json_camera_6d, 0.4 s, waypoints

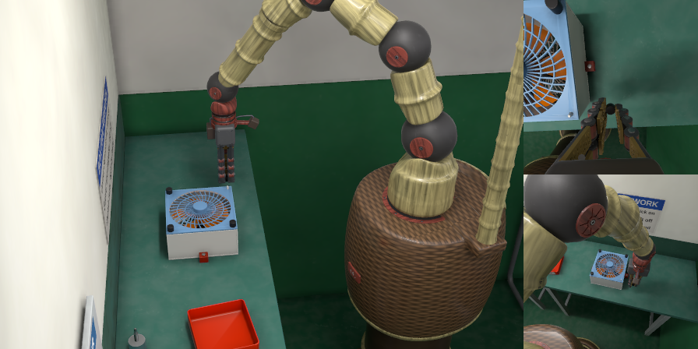R -100 -2 2139, 0 81 58, -11 -58 81, 15. Base. Camera 1344, 0 -81 -59
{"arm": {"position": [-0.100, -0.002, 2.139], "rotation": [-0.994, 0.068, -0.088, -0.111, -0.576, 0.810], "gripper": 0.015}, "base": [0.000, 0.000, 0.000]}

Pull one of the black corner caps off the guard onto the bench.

{"arm": {"position": [-0.100, 0.049, 2.177], "rotation": [-0.993, 0.059, -0.098, -0.114, -0.578, 0.808], "gripper": 0.007}, "base": [0.000, 0.000, 0.000]}
